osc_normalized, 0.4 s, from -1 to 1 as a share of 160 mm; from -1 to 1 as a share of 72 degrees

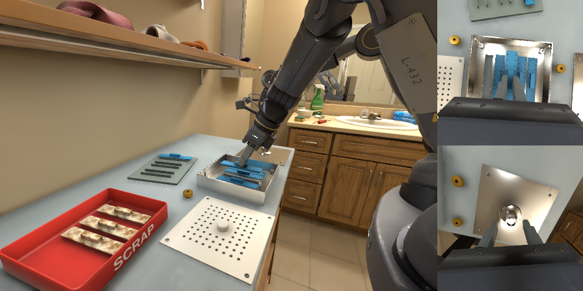R 583 -145 79, 0 0 -100, 62 -79 0, 52. L 505 125 69, 41 12 -91, 28 -96 0, 11. Base. Camera 185 593 301, 63 -71 -31, -74 -68 3

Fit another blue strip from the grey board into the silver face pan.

[0.000, 0.000, 0.000, 0.000, 0.000, 0.000, 0.06, -0.009, -0.004, -0.011, 0.000, 0.000, 0.000, 1.00, 0.000, 0.000, 0.000]
